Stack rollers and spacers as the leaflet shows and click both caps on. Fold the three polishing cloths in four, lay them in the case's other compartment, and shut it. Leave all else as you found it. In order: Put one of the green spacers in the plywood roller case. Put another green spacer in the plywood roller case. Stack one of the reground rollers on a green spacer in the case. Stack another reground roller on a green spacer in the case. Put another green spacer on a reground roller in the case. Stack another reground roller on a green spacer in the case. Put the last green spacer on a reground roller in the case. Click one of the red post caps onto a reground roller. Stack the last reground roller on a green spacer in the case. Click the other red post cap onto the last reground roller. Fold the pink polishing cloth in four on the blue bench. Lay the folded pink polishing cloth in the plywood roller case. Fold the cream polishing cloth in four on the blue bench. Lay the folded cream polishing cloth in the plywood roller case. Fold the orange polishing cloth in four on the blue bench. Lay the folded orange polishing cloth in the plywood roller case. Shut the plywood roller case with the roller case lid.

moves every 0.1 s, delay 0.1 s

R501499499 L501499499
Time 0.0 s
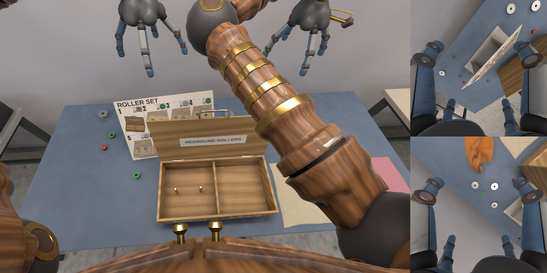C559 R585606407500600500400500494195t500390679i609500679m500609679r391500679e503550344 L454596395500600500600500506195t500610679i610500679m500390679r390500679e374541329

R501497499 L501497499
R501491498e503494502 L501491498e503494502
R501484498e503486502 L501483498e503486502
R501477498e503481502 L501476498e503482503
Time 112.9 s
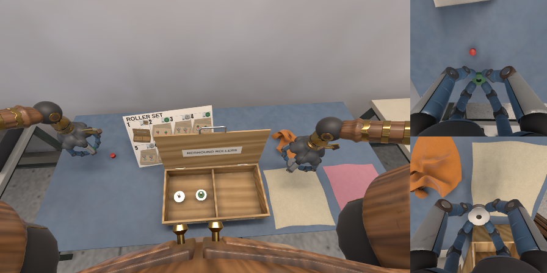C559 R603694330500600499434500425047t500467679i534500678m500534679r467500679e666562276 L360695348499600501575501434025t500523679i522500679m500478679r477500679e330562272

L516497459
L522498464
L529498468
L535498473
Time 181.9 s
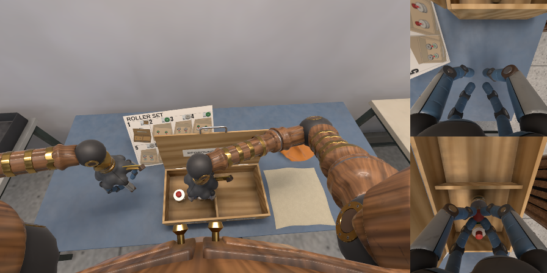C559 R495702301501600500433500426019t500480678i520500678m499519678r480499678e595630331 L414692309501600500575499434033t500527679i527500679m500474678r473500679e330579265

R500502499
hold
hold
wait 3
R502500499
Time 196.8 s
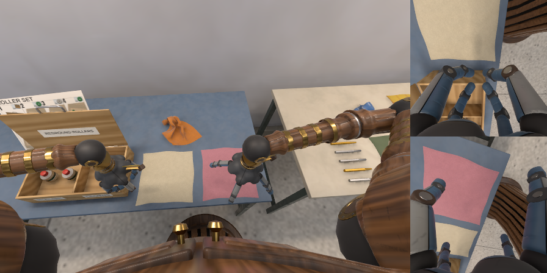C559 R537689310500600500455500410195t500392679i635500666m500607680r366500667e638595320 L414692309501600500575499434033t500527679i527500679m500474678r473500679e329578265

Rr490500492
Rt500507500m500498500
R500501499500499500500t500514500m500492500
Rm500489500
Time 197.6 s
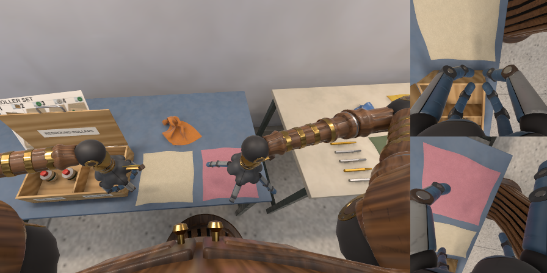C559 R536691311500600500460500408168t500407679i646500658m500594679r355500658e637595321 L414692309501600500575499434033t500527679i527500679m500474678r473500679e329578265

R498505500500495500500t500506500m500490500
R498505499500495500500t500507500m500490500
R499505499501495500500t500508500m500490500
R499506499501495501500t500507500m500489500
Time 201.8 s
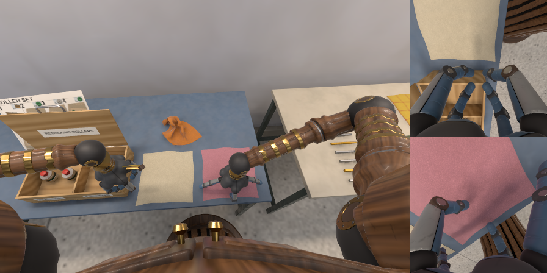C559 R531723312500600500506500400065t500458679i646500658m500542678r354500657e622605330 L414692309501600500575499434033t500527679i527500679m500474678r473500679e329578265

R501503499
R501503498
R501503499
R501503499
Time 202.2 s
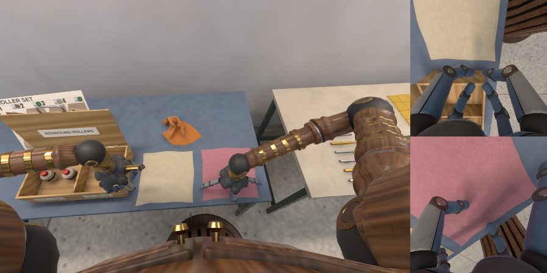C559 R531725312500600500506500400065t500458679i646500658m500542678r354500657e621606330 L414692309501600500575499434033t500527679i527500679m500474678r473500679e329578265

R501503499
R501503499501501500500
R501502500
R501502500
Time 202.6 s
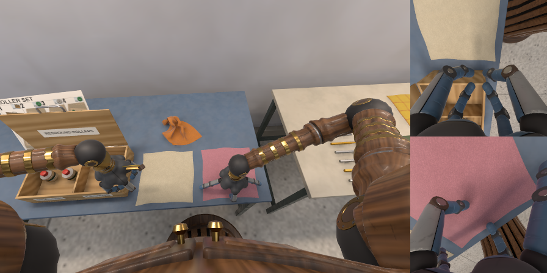C559 R531726312500600500505500400065t500458679i646500658m500542678r354500657e621607330 L414692309501600500575499434033t500527679i527500679m500474678r473500679e329578265

R500503499
R500503499
R501500499
hold
Rm500500501
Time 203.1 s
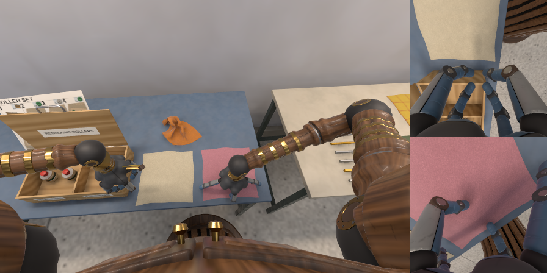C559 R531727312500600500505500400065t500458679i646500658m500542678r354500657e621608330 L414692309501600500575499434033t500527679i527500679m500474678r473500679e329578265

hold
Rm500501501
Rm500501501
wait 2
R500501500m500502501
hold
Rm500500501
R501502501t500506498i498500502m499492498r502500501
R501501502t500512496i493500506m499484494r505500504
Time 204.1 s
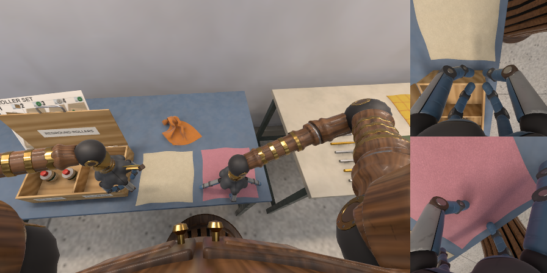C559 R531727312500600500505500400064t500458679i646500658m501542679r354500657e621608330 L414692309501600500575499434033t500527679i527500679m500474678r473500679e329578265

R501501502t500518493m500475489r507500506
R501501502t500517493i492500506m500476489r508500506
R501500502t500512495i492500506m500483492r508500506
R500499502t500490506i507500494m500515509r493500494
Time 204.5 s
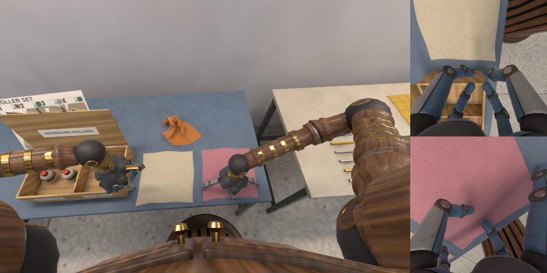C559 R531727313500600500505500400024t500475672i639500664m500519669r361500663e621607330 L414692309501600500575499434033t500527679i527500679m500474678r473500679e329578265

R500500502t500487507m500517510r491500493
R501501502t500494504i504500497m500508506r497500497
R501501502t500499502i504500497m500505503r497500497
R501501502t500508499i499500501m500492498r501500501
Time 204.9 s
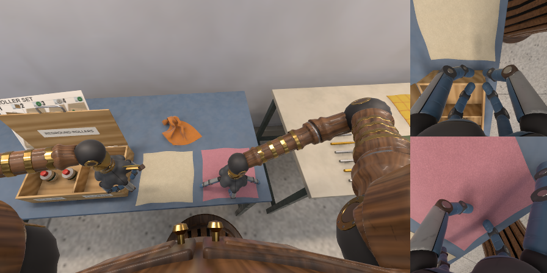C559 R531727314500600500505500400039t500469677i644500660m500528676r357500660e620607330 L414692309501600500575499434033t500527679i527500679m500474678r473500679e329578265

R501501501t500511497i494500504m500486495r505500504
R501502502t500513495i492500506m500482492r508500506
R501501502t500513494i492500506m500481490r508500506
R500500501t500507498i492500506m500491496r508500506
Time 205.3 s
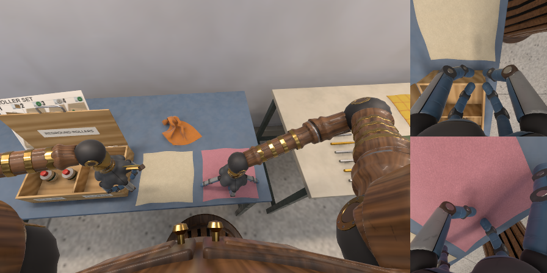C559 R531728316500600501505501400015t500481674i638500664m500515672r361500663e620607330 L414692309501600500575499434033t500527679i527500679m500474678r473500679e329578265

R500499501t500489506i509500493m500516509r491500493
R500499501t500491505i508500494m500511508r492500494
R501500502t500492506i511500491m500513509r489500491
R501500502t500499502i504500496m500501501r496500497
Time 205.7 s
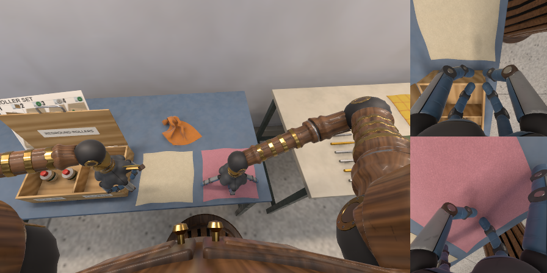C559 R531728317500600500505500400017t500481675i641500662m500518675r359500662e620606331 L414692309501600500575499434033t500527679i527500679m500474678r473500679e329578265

R501501502t500509498i497500502m500488495r503500502
R500502502t500516493i492500506m500477488r508500506
R500501502t500516492m500476486r508500506
R500500502t500507496i492500506m500489494r508500506
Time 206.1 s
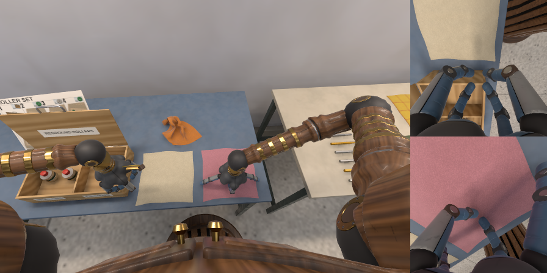C559 R531728318500600500505500400000t500489674i641500662m500509672r360500662e620606331 L414692309501600500575499434033t500527679i527500679m500474678r473500679e329578265

R500500502t500492506i508500494m500512508r492500494
R501500502t500494506m500509508
R501500502t500496505
R501501502t500499504m500502504
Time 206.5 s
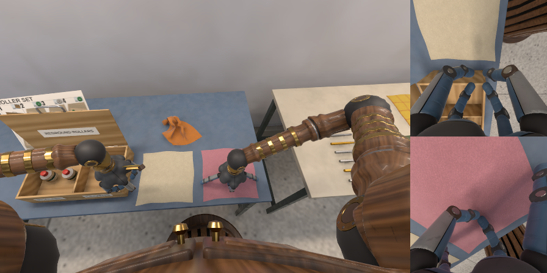C559 R530728319500600500505500400002t500490675i643500660m500511675r357500660e620606332 L414692309501600500575499434033t500527679i527500679m500474678r473500679e329578265

R501502502t500500503m500500503
R501502502t500501502
R501503502t500502502m500498502
R502503501t500502501m500497501
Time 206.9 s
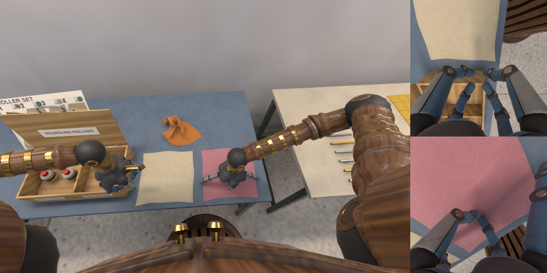C559 R530727320500600500505500400000t500492677i646500658m500510678r354500658e620605332 L414692309501600500575499434033t500527679i527500679m500474678r473500679e329579265

R502503500t500503501m500497501
Rt500505501m500494502
R502504500500500500500m500494501
Rt500506499m500492499
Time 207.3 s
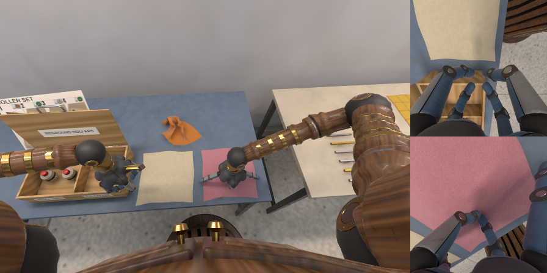C559 R530726320500600500505500400000t500493681i646500658m500508680r354500658e620605332 L414692309501600500575499434033t500527679i527500679m500474678r473500679e329579265

Rt500515492i498500502m500483490r502500502
Rt500523487i494500505m500472482r506500505
R502506500t500528483i491500507m500465476r510500508
R502505500i492500507
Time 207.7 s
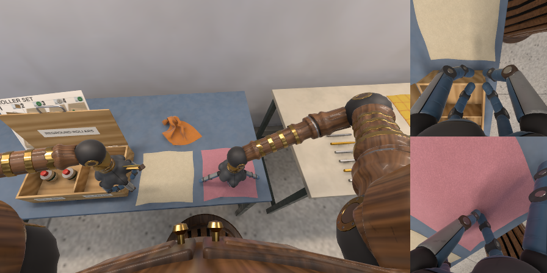C559 R530726320500600500505500400000t500493682i644500660m501506682r356500660e620604333 L414692309501600500575499434033t500527679i527500679m500474678r473500679e330579266

R502504500i492500506r508500506
R502503500i492500506r508500506
Ri492500505r508500505
R502503498i492500505r508500505
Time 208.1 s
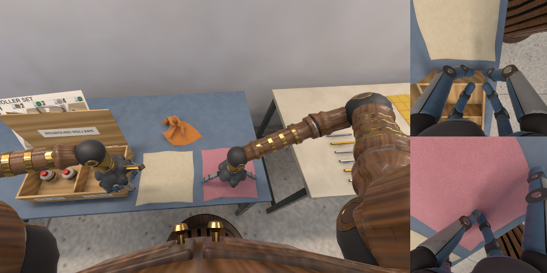C559 R530726320500600500505500400000t500494682i633500668m501506682r367500668e620604333 L414692309501600500575499434033t500527679i527500679m500474678r473500679e329578265

R503503497i494500504r506500504
R503503496i493500504r507500504
R502504496i496500502r505500502
R502503495i498500501r502500501
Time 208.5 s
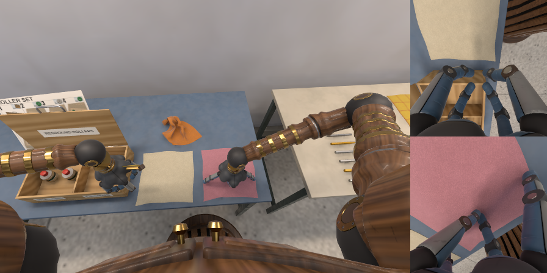C559 R530726320500600500505500400000t500493682i625500673m500506682r375500673e620604332 L414692309501600500575499434033t500527679i527500679m500474678r473500679e329578265

R502503495i498500501r502500501
R502503495i497500501r504500502
R502503495i498500501r503500501
R502503495i498500501r502500501
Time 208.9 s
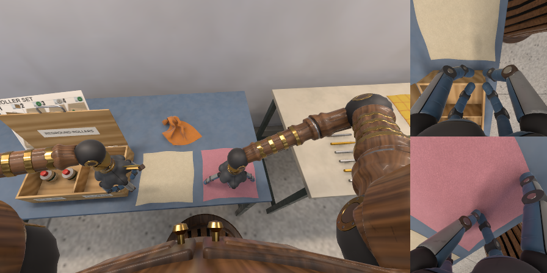C559 R530726318500600500505500400000t500493682i621500675m501506682r380500675e620605332 L414692309501600500575499434033t500527679i527500679m500474678r473500679e329578265

R501503495i497500501r502500501
R501503495i498500501r503500501
R502503495i498500501r502500500
Ri498500501r502500500
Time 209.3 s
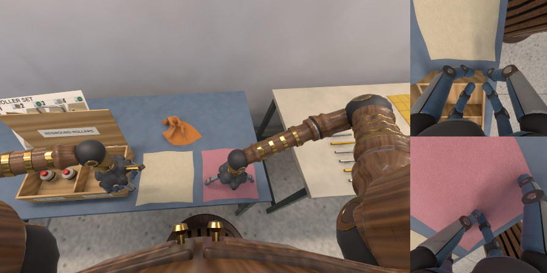C559 R530726317500600500505500400000t500493682i618500676m501506682r383500677e620605332 L414692309501600500575499434033t500527679i527500679m500474678r473500679e329578265

Ri498500500
R501503498
Ri499500500
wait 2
R501498498
R501495497t500527484i501500500m499466477r499500500
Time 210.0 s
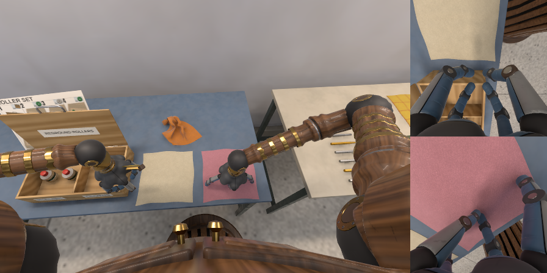C559 R531726317500600500505500400000t500493682i615500677m501506682r385500677e620605331 L414692309501600500575499434033t500527679i527500679m500474678r473500679e329578265

R501496497t500513491i508500496m499481487r492500496
Rt500488498i520500489m499512499r483500491
R501499497t500469498i520500488m500533497r478500487
R501500497t500467498i516500489m500533499r483500489
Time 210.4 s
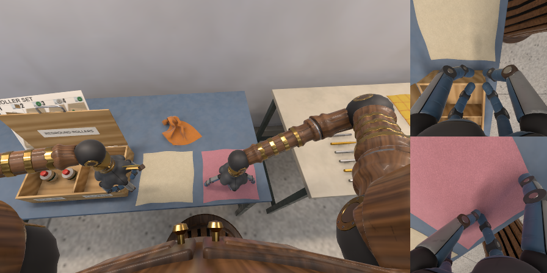C559 R531725316500600500505500400000t500492681i623500673m500507681r378500673e620605331 L414692309501600500575499434033t500527679i527500679m500474678r473500679e329578265

R501501497i514500489m500525500r486500490
R501500497t500489499m500514500r490500492
R501500497
R501500497i503500498
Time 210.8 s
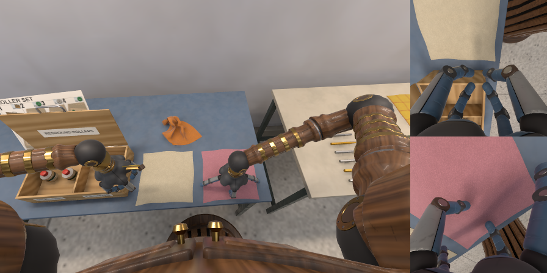C559 R531725315500600500505500400060t500459679i643500660m500538679r357500660e621605331 L414692309501600500575499434033t500527679i527500679m500474678r473500679e329578265

R501501497
R501501496
hold
R501500497
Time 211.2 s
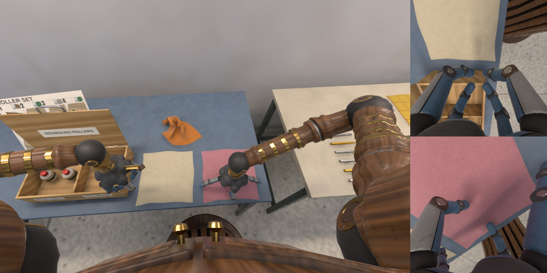C559 R531725314500600500505500400065t500457679i646500657m500542679r354500657e621606331 L414692309501600500575499434033t500527679i527500679m500474678r473500679e329578265

R501500497
R501500497
R501501497
R501501497
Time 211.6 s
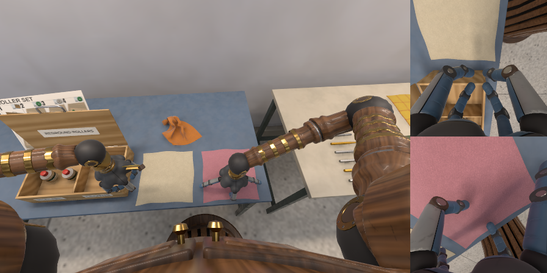C559 R531725313500600500505500400065t500457679i646500657m500542679r354500657e621606331 L414692309501600500575499434033t500527679i527500679m500474678r473500679e329578265

R501500497
R501500497
R501500497
R501500497
